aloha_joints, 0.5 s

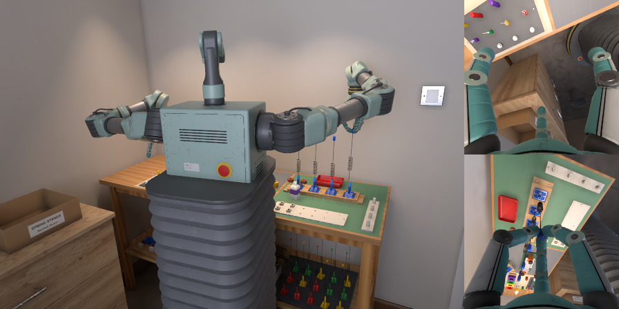R joints 102 45 -86 66 -136 132 -7, 578 -383 1127, 0 0 -100, -94 34 0, 6, tips 0 -12 145, 8 4 146, -10 5 145. L joints 65 79 -52 116 -136 130 -102, 374 439 1039, 0 0 -100, 0 -100 0, 142, tips 0 82 147, 71 -41 147, -71 -41 147. Torso joints 410. Base. Camera -825 -401 1446, 88 37 -30, 37 -93 -5
[1.128, 1.379, -0.912, 2.021, -2.369, 2.270, -1.774, 1.00, 0.000, 0.082, 0.147, 0.071, -0.041, 0.147, -0.071, -0.041, 0.147, 1.775, 0.789, -1.496, 1.156, -2.371, 2.304, -0.119, 0.04, 0.000, -0.012, 0.145, 0.008, 0.004, 0.146, -0.010, 0.005, 0.145, 0.410, 0.000, 0.000, 0.000]

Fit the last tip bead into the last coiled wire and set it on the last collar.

[1.127, 1.379, -0.912, 2.021, -2.369, 2.269, -1.774, 1.00, 0.000, 0.082, 0.147, 0.071, -0.041, 0.147, -0.071, -0.041, 0.147, 1.753, 0.792, -1.490, 1.142, -2.369, 2.279, -0.120, 0.00, 0.000, 0.000, 0.139, -0.008, -0.005, 0.136, 0.006, -0.003, 0.136, 0.410, 0.000, 0.000, 0.000]
